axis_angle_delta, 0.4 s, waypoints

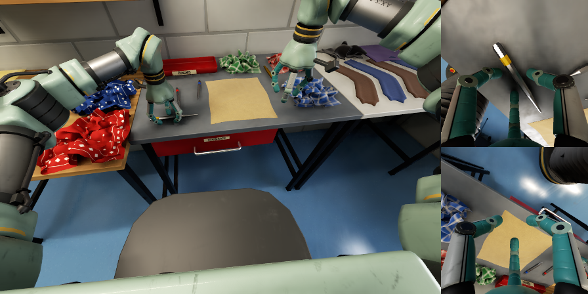R 540 -250 910, 0 0 -100, -8 100 0, 48, tips 0 -32 147, 27 16 146, -28 16 146. L 587 152 795, -1 0 -100, 100 6 -1, 49, tips 0 32 147, 28 -16 147, -28 -16 146. Base. Head -5 51. Camera 101 -7 1211, 62 -5 -78, -8 -100 0

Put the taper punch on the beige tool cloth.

right position: 0.0 0.0 0.0; gripper: 4.8; thumb: 0.0 0.0 0.0; index: 0.0 0.0 0.0; middle: 0.0 0.0 0.0
left position: 0.0 0.0 0.0; rotation: -0.87 -0.49 -0.06 0.1; gripper: 3.7; thumb: 0.0 -0.5 0.0; index: -0.9 0.5 -0.1; middle: 0.4 0.2 0.0
